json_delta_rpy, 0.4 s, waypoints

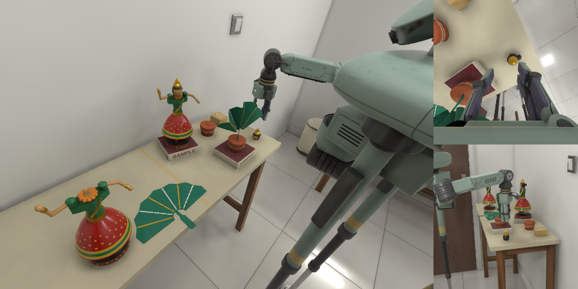R 618 -33 937, 0 1 -100, -17 -98 -1, 47. Base. Camera -19 547 1377, 68 -41 -60, -44 -89 11

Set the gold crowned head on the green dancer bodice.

{"arm": {"position": {"x": -3.1, "y": -20.2, "z": -46.0}, "rotation": {"roll": -0.1, "pitch": 0.0, "yaw": -12.3}}}
